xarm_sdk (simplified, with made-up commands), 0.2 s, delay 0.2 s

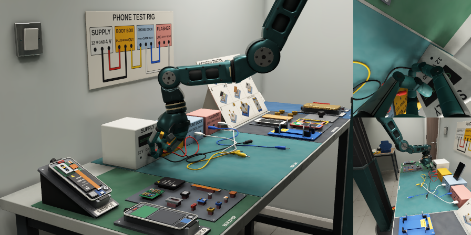R 459 203 38, 47 2 -88, 88 4 47, 15, tips 0 30 106, 7 4 150, -9 5 152. Base. Camera -381 1265 454, 57 -79 -22, -81 -59 -1
arm.set_servo_cartesian([459.4, 203.3, 37.9, 152.0, 0.1, 92.6])
arm.set_gripper_position(88)
arm.move_thumb(0.0, 29.6, 106.3)
arm.move_index(6.8, 3.9, 149.8)
arm.move_middle(-8.9, 5.1, 152.1)
base.move(0.0, 0.0, 0.0)

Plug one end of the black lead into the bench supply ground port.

arm.set_servo_cartesian([461.6, 203.1, 38.0, 151.2, -0.1, 92.5])
arm.set_gripper_position(105)
arm.move_thumb(0.0, 29.3, 105.6)
arm.move_index(-12.7, -7.8, 134.5)
arm.move_middle(7.2, -4.3, 142.5)
base.move(0.1, 0.0, 0.0)
